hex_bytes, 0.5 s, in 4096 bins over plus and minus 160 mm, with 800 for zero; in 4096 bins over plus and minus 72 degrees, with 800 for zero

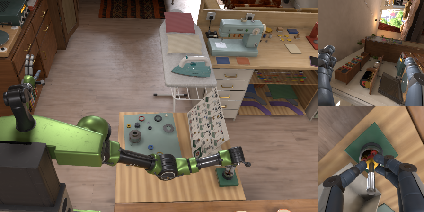R 491 1355 862, 2 100 0, -50 1 -87, 13, tips 0 -16 145, 12 13 147, -12 14 146. L -628 1027 1281, 3 -32 95, 1 95 32, 126, tips 0 75 145, 12 -74 147, -12 -74 147. Base. Camera 2203, 5 71 70, 100 -7 0

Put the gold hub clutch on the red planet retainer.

800800800800800800DB18007A181680085581680084580E800800800800800800000800800800800800800800800800800800800
